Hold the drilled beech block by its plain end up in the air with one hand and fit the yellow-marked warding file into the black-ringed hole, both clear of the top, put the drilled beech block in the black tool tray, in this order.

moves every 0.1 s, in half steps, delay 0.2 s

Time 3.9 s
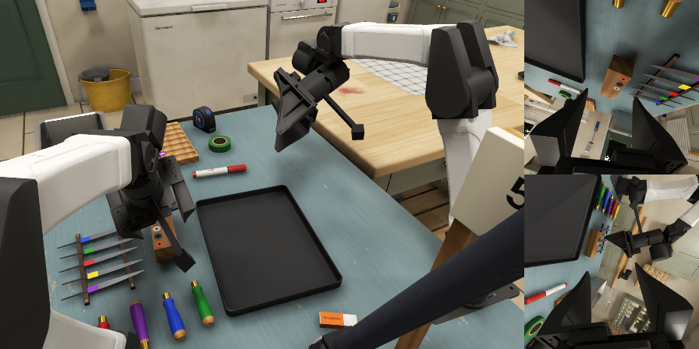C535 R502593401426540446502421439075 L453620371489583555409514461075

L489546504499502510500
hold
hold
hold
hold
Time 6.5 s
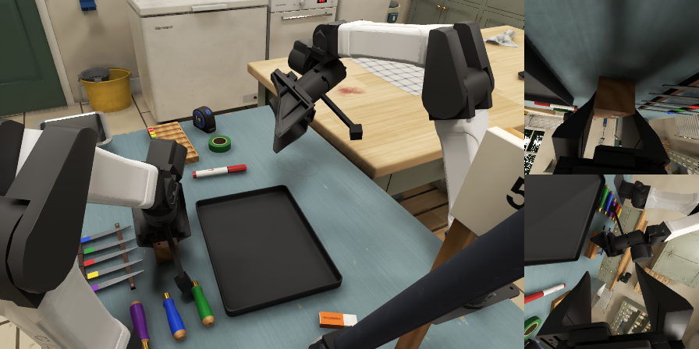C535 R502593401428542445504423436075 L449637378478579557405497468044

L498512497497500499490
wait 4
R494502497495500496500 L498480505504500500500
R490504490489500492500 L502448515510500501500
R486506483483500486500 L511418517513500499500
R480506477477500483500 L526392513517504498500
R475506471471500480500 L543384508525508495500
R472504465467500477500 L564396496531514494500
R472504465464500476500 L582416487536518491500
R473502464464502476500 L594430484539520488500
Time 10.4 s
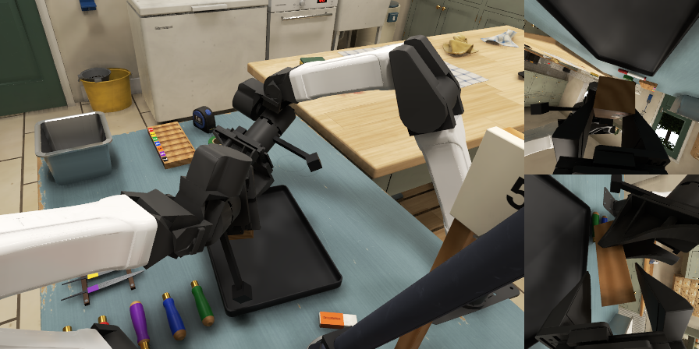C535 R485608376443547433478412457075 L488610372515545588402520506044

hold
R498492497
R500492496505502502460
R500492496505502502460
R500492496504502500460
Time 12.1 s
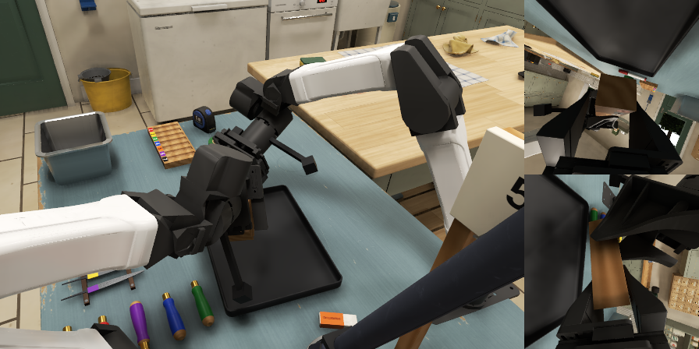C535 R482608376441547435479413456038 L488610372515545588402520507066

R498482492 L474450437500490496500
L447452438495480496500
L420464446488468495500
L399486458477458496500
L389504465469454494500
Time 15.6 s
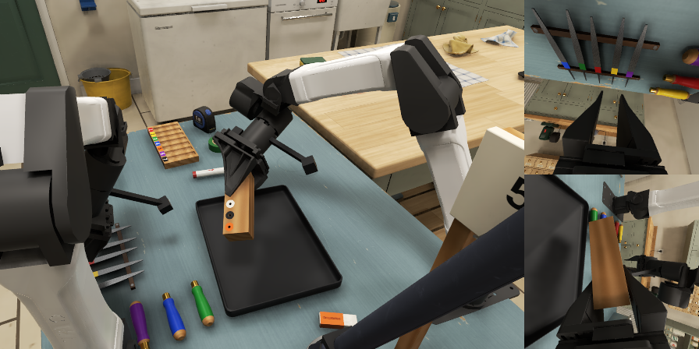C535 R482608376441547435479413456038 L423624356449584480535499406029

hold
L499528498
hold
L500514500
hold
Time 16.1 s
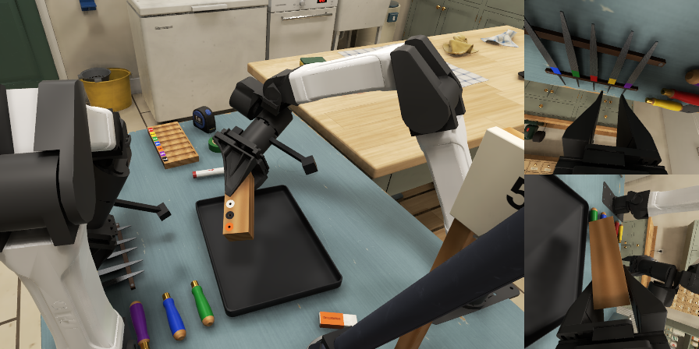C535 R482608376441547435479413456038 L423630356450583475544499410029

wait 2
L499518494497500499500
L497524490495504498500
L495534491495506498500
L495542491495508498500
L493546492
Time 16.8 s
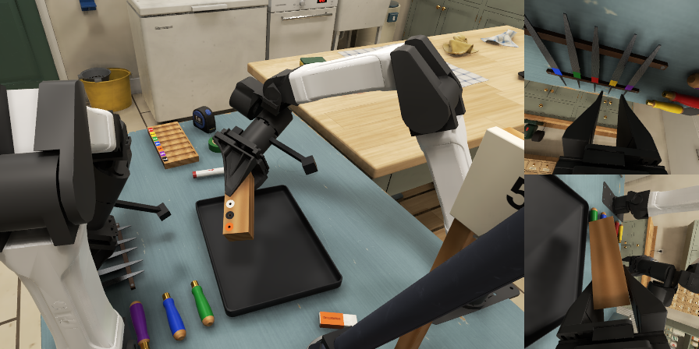C535 R482608376441547435479413456038 L423631356450583475545500411029

L493548495496506497500
L492542498497506499500
L493534499
hold
hold
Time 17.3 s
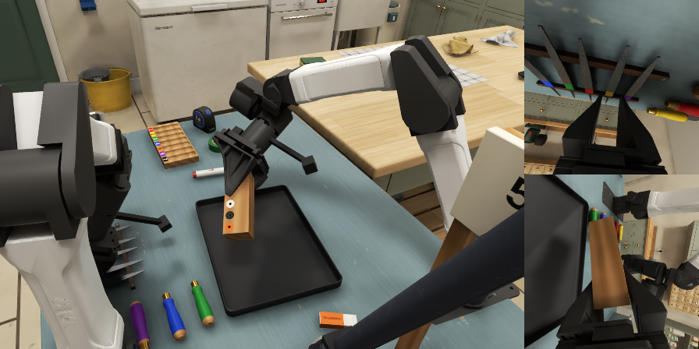C535 R482608376441547435479413456038 L422637355450583475542498409029

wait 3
L497506499498500501500
L498500501501500502497
L499500503501500502496
L497500504501500502497
hold
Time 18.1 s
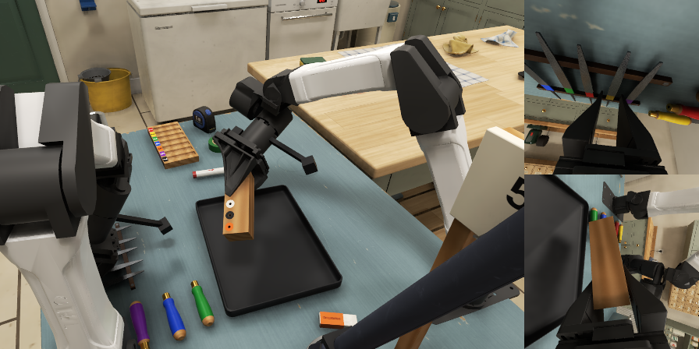C535 R482608376441547435479413456038 L422638355450583476541498409026

L497500504501500502497
hold
L497500504501500502497
hold
L497500504501500502497
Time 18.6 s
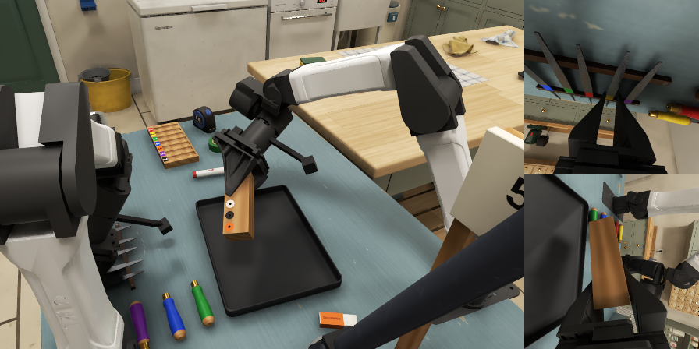C535 R482608376441547435479413456038 L423638355450583476540498409020

hold
L497500504501500502497
hold
L497500502501500502497
hold
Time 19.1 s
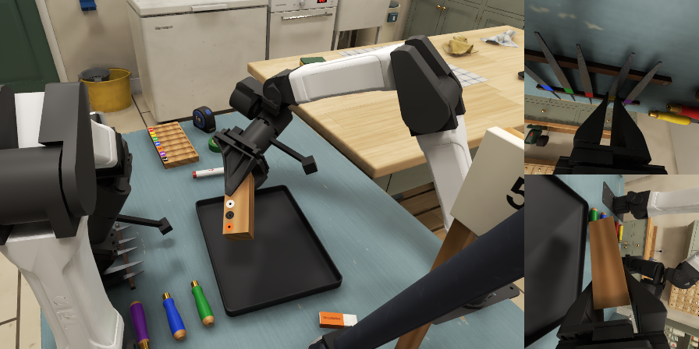C535 R482608376441547435479413456038 L423638355450583476540498408011

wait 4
R499484494495498503500 L497484504503500501494
L500466504503500501494
R497486495 L501444506503500498495
L503424514505502493500
L507414528506502483500
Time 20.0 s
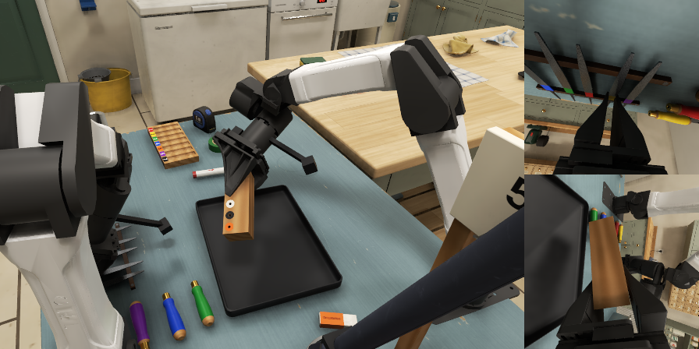C535 R482608376441547435479413456038 L423638355450583476540498409011

L514416538507504471500
L523422546506506458500
L532426553509508450500
L541430557511512441500
L548436558511514437500
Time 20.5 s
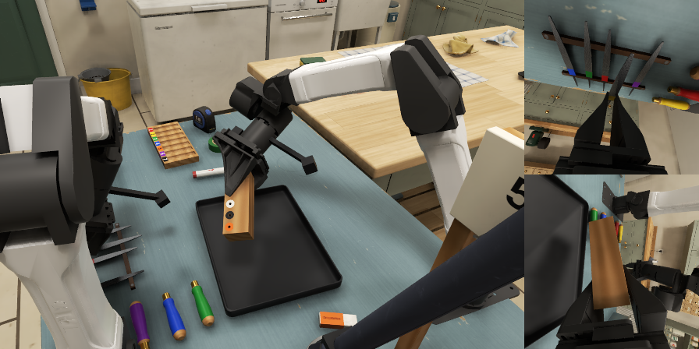C535 R482608376441547435479413456038 L422625361455587481540500408011

L555436554513514436500
L559434552514514435500
L563432548517516436500
R498486497495500503500 L565430544520516437500
R495492503491502505500 L564430538522516437500
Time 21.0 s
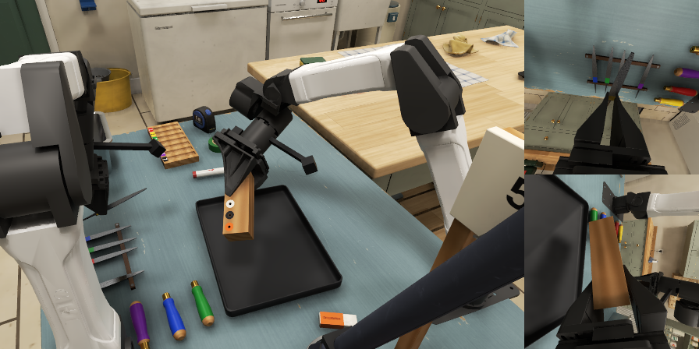C535 R482608376441547435479413456038 L427613373481598493535500406011

R488498511486506508500 L566428532525514438500
R477498520484508516500 L567422527528516439500
R463496528482510521500 L568416520532516441500
R451494536480512529500 L572422510531514440500
R442492544480514534500 L573432503531514440500
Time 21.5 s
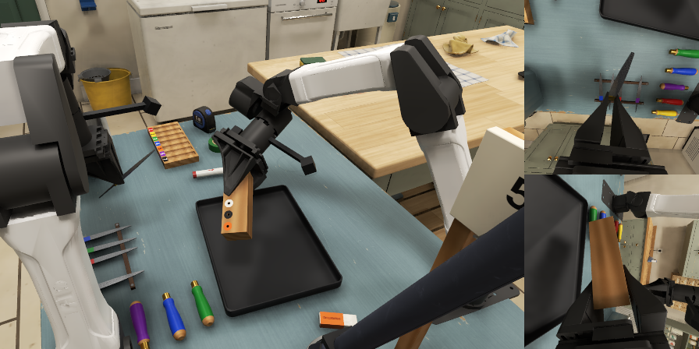C535 R481608377439546435480412456038 L435601381511599507529503404011

R437492547480514538500 L572434501534514442500
R435490547480514538500 L567432502542514445500
R436488549483514539500 L567432493545514445500
R434486550484514541500 L566428487549512448500
R433484553488516541500 L563428481552512449500
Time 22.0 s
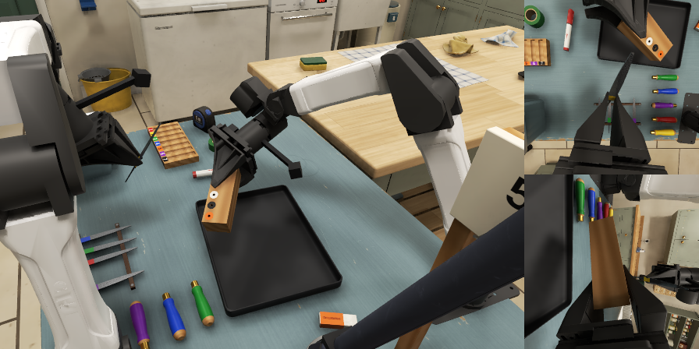C535 R474609383429535439488409461038 L444593382537591518525509404011

R433480556490520540500 L563430477550510450500
R440470552494516538500 L557438475549510452500
R448458547497514536500 L552450478546510456500
R463458536 L542474488538510461500
L533498502528510468500
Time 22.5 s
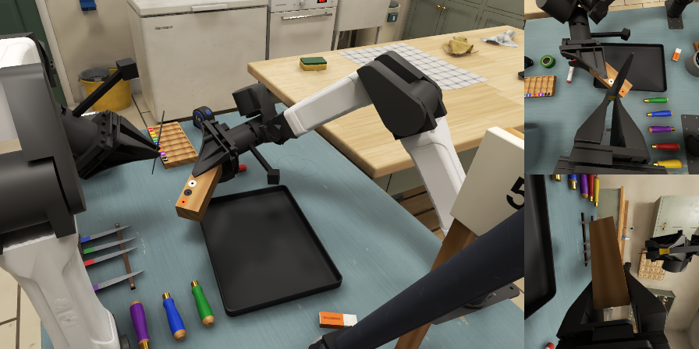C535 R462609392417516446503406467038 L455584378563571532524522405011

R483468523502506515500 L520512512520506478500
L511516517514502483500
hold
hold
hold
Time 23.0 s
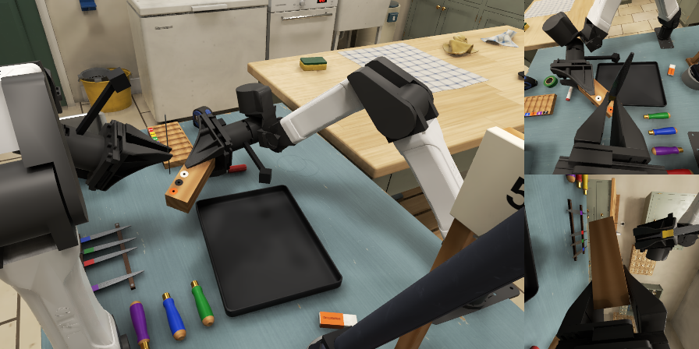C535 R458605394415508449511406468038 L460584376575555537524529408011

hold
L506502506
hold
hold
R496490509500500504500 L506510503497502495500
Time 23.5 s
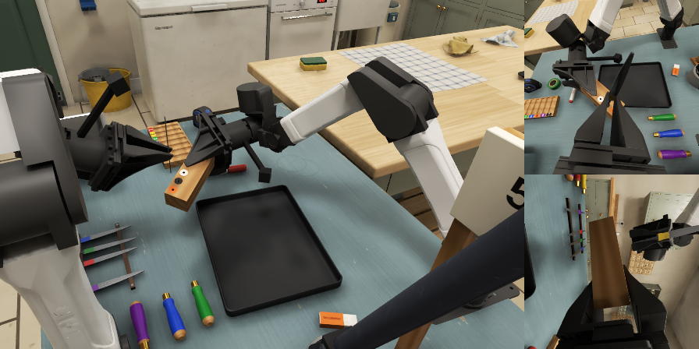C535 R458605394414507449512406467038 L460584378575553539525532409011

R501488502500498504500 L507516505
R502488499 L511518508
L515522510498504492500
L516524512
L515524515498504492500
L514522513
R501490502499498503500 L511516512
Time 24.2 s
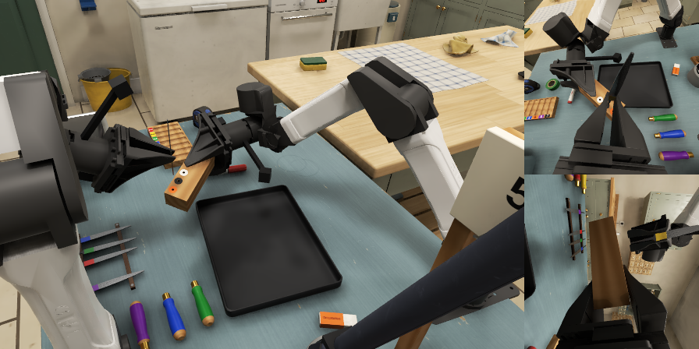C535 R458605394414507449512406467038 L461586378575553538524532408011

hold
hold
hold
hold
hold
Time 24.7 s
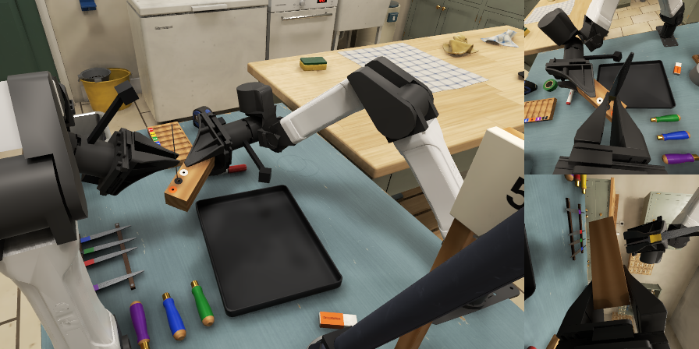C535 R458605394414507449512406467038 L462589379576553537523532408011

L504504503501502493500
L502502503502504492500
L502504503503506494500
L502504503505506493500
hold
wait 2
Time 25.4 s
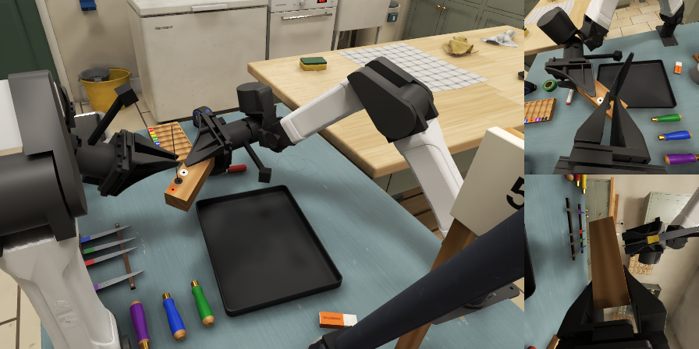C535 R458605394414507449512406467038 L462590380576553537522532408011

hold
L504496503
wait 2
L502502503499500494500
L500506504497500495500
L502508503495502496500
L505510504
L504510507498502497500
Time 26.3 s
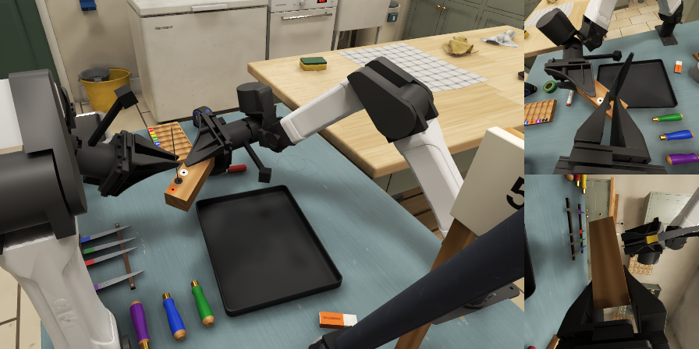C535 R458605394414507449512406467038 L462590380577552537521533408011

L502508508
L502510508
L502512508
L503514505500500500500
L505516502500500504500
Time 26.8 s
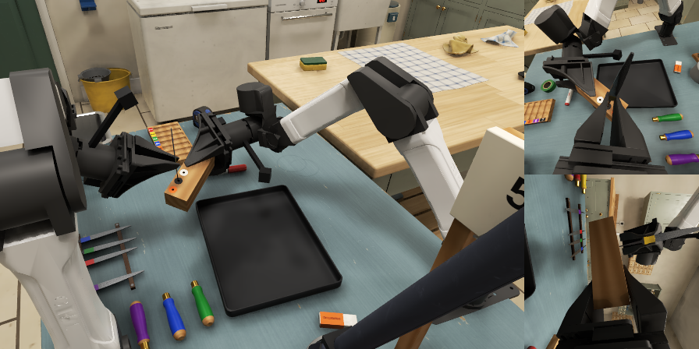C535 R458605394414507449512406467038 L462591380577553536521532408011

hold
hold
hold
hold
hold
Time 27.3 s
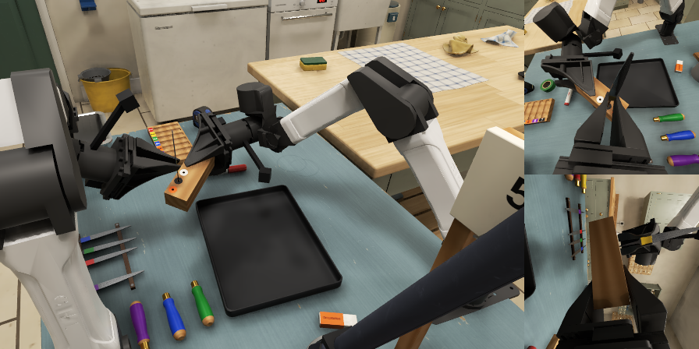C535 R458605394414507449512406467038 L462592381577553536521532408011

R504470491502492508500 L498530501494498510500
R507450480502486512500 L493556504489498517500
R510426469504480516500 L486580503484498525500
R516402459505472522500 L478600505481498531500
R524376448508466527500 L465626503477498540500
R532352434511456533500 L455648502473498549500
R542332422513450536500 L445658500471498555500
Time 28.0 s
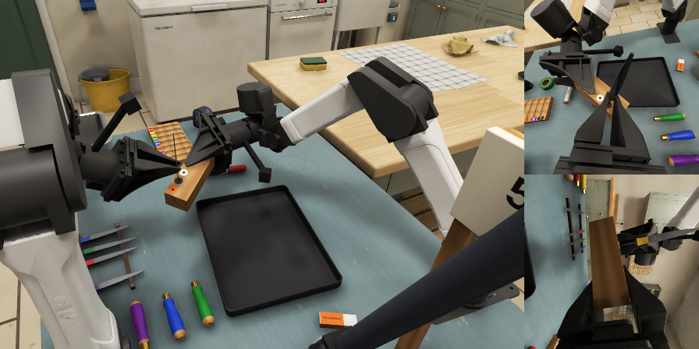C535 R458604393415507448512406468038 L462594381576554536521531407011

R551310410516444541500 L437676498467498564500
R564288396518434545500 L425698496463496573500
R577268382523426549500 L413718491460496581500
R583260377525424550500 L409722489459496587500
R586254375526422552500 L405720486458498589500
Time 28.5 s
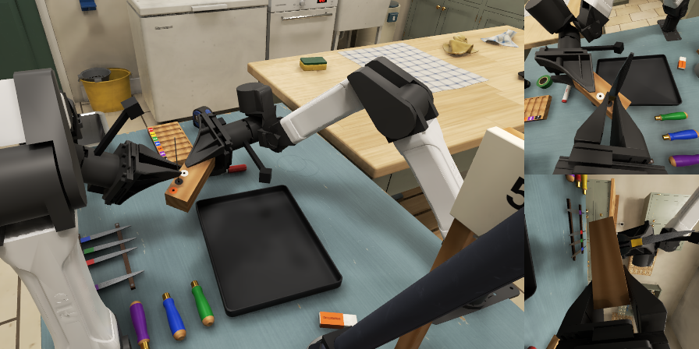C535 R458604393415506447513406468038 L461597381575556535521530407011

R589252371529420552500 L404726487457498592500
R590248370 L403724485
R590248370 L403722485458498594500
hold
hold
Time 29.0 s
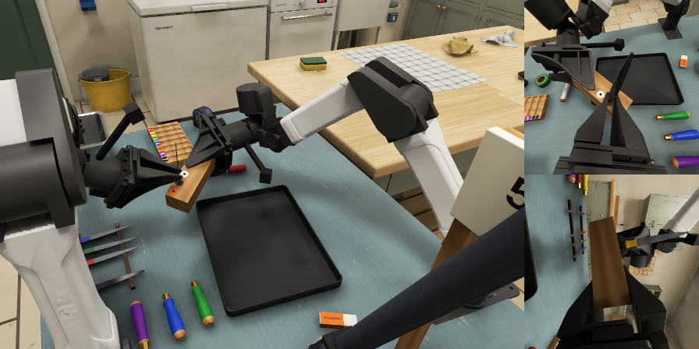C535 R458603392416505446515406468038 L461601382575557534521528406011

R588250374 L404712487459496591500
R577270387522428547500 L414680493466496583500
R562294402519438542500 L428642499472496573500
R549320418513448536500 L442614502478498563500
R535348435508458532500 L457590505482498551500
R524376452506468527500 L469568506487498539500
R513406470503478519500 L480542504492498527500
R506440485502488512500 L489518504497498515500
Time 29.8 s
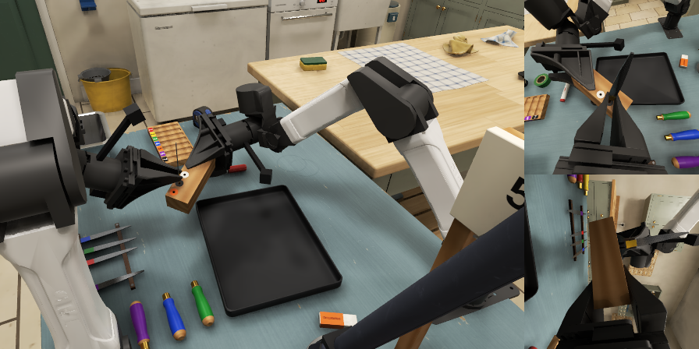C535 R459604392416507446514407467038 L461600382575556535521530407011

R501472502501498506500 L499492503503500505500
R497500515500504500500 L505468502507500496500
R494524526497510495500 L513448502509500488500
R494538531498514492500 L516440500510502485500
R494546531497516490500 L516434500511502483500
R494546531 L516434500
R495544528 L516438500
R497526520499508494500 L512454500510500490500
R498508513499504498500 L506470503507500496500
R498496505499500503500 L504480503507500501500
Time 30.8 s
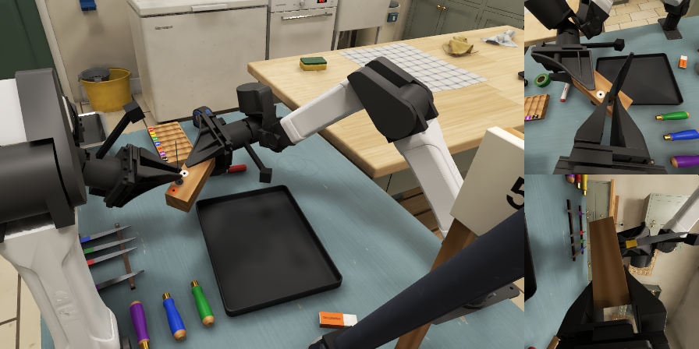C535 R459605394415507448512406468038 L462598382576555535521529407011

R498488501500498504500 L501488502504500503500
R498486501 L501490502
L501490502504500503500
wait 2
R517484490501494497500 L517490490503500494500
R538482479501490490500 L535492481505498484500
R565478464503488480500 L560490464506494474500
R588474453502486471500 L582486450506492462500
R589468458506492469500 L583478447508492461500
R575470470508498473537 L572474456508494466500
R552480487508504477500 L552474471509498470500
R534494499 L534472483507502476500
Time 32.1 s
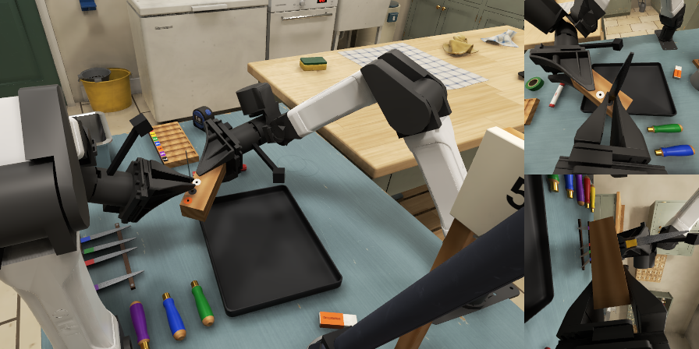C535 R465606389419515443505405469038 L468599377579548537527528408011

R523508504506508485500
R516512507504506491500
R518490513503502498500 L510462497510504485500
R528466521506498506500 L512468493507504487500
R548454533512496509500 L513472499505506493500
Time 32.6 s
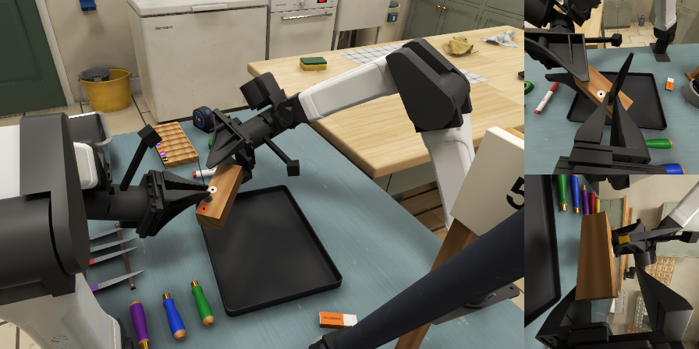C535 R472604386422524443495406466075 L475599373582540540532525409011

R568446545521496513500 L517476506503508498500
R582440553536494516500 L523478508503512501500
R592440554548492517500 L526476511499514503500
R594448546555488517500 L529478511496514505500
R593460536559482515500 L530482509492514507500
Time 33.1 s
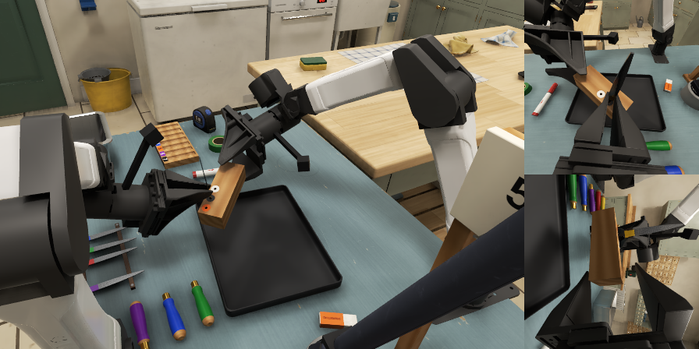C535 R479603391421527445495408462075 L477599373583540538531524408011

R586472523560480513500 L532488505489516509500
R577482515560478510500 L534490504489516509500
R570496494559474508500 L535490506489516509500
R562506475557470507500 L534492504489516509500
R556506469557468507500 L535492501489516509500
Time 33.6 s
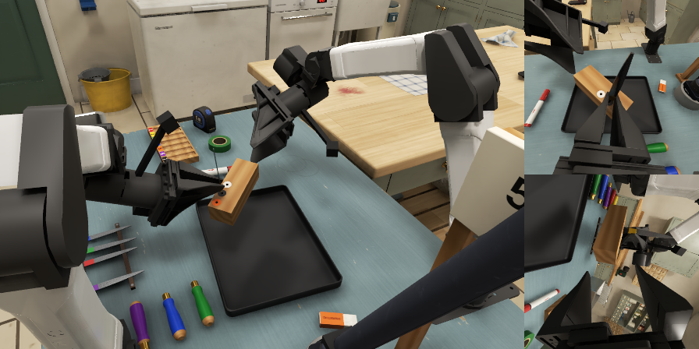C535 R492598399422535449505422438075 L482596374585544530523521405011

R551506472557468507500 L533492502490514510500
R550510475557468507500 L533492502490514510500
R547512474556466506500 L533492502490514510500
R545512478556464506500 L532492505489514509500
R543510479556464506500 L532492505489514509500
